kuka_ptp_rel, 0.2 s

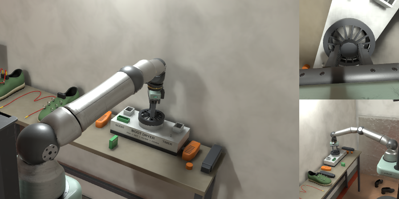R joints 16 73 40 44 -40 73 -108, 753 -37 135, 0 0 -100, 87 50 0, 38. Torso joints 566. Base. Camera -631 -595 975, 82 34 -46, 43 -90 10

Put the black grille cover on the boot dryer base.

PTP_REL {A1 -0.10, A2 0.41, A3 -0.14, A4 -0.13, A5 -0.06, A6 -0.31, A7 0.00}
GRIP(28.0)
